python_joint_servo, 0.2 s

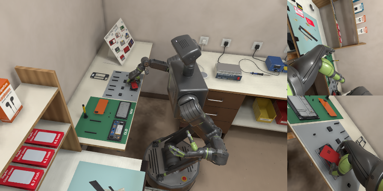R joints -27 39 32 129 55 -76 -6, 316 -383 16, -2 1 -100, 98 20 -2, 25, tips 17 19 106, 17 75 107, 6 44 69, -10 40 61, -21 40 56. L joints -37 -8 97 135 137 -88 57, 117 346 267, 57 -77 28, -81 -49 32, 96, tips 15 12 123, 21 -106 124, 4 -106 125, -13 -107 122, -28 -104 102. Torso joints 415. Base. Camera 372 950 1193, -7 -71 -70, -100 8 2
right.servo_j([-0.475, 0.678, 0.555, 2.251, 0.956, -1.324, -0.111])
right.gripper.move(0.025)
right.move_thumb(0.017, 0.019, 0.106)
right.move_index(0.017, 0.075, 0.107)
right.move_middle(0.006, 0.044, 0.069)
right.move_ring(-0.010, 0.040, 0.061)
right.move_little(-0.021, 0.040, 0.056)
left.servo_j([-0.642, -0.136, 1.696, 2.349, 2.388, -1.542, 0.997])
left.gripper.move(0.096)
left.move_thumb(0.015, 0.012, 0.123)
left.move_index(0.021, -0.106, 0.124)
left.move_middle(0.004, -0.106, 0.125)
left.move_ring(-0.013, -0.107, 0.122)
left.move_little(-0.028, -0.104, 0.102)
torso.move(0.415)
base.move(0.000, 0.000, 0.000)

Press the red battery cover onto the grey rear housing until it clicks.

right.servo_j([-0.476, 0.669, 0.559, 2.268, 0.934, -1.334, -0.077])
right.gripper.move(0.010)
right.move_thumb(0.016, 0.022, 0.105)
right.move_index(0.017, 0.071, 0.107)
right.move_little(-0.021, 0.040, 0.055)
